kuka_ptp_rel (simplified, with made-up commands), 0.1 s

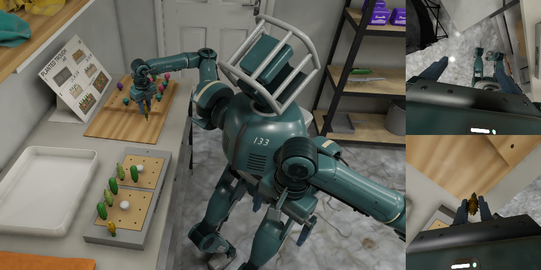R joints 87 137 -81 124 -85 95 -105, 122 -543 131, 0 -1 -100, -100 -3 0, 24. L joints 138 59 -95 111 -52 114 -120, 319 260 351, 0 0 -100, 0 -100 0, 110. Torso joints 361. Base. Camera 727 416 960, -54 -53 -66, -71 70 2

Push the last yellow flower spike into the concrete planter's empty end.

R: PTP_REL {A1 -0.48, A2 -2.82, A3 0.94, A4 2.65, A5 0.76, A6 0.01, A7 4.57}
R: GRIP(0.9)
L: PTP_REL {A1 0.14, A2 -0.17, A3 0.07, A4 -0.37, A5 0.14, A6 0.24, A7 -0.07}
SET_torso({t1 -2.2})
